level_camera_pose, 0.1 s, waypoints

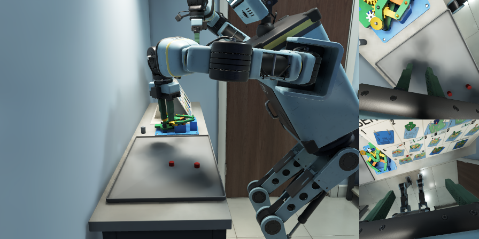R 78 35 1352, 0 100 0, 5 0 100, 110. L -49 257 966, 7 100 5, 66 -1 -75, 29. Base. Camera 1181, -1 27 96, 100 3 0
R520509588500600500505500600110 L488564492507600505566499425029 B500500500

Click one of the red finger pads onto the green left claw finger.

L490564464507600505566499425029
